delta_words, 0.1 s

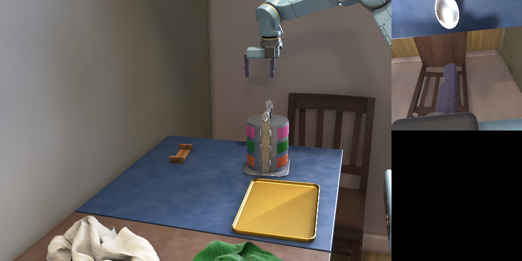R 238 288 1435, 0 100 0, -97 0 24, 72. Camera 566, -1 32 95, 100 4 0

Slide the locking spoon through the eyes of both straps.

done
